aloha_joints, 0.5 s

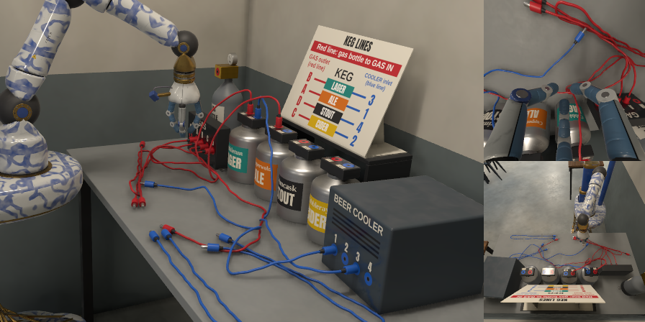R joints -2 19 -23 102 -163 -59 93, 495 -96 954, 7 10 -99, 50 86 12, 23, tips 0 -19 147, 17 10 146, -17 10 146. Torso joints 465. Base. Camera -202 -1684 1478, 46 82 -33, 88 -47 6
[-0.042, 0.333, -0.397, 1.785, -2.853, -1.038, 1.619, 0.16, 0.000, -0.019, 0.147, 0.017, 0.010, 0.146, -0.017, 0.010, 0.146, 0.465, 0.000, 0.000, 0.000]

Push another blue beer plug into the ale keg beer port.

[-0.230, 0.658, -0.590, 1.718, -2.669, -1.306, 1.584, 0.16, 0.000, -0.019, 0.146, 0.017, 0.010, 0.146, -0.017, 0.010, 0.146, 0.465, 0.000, 0.000, 0.000]
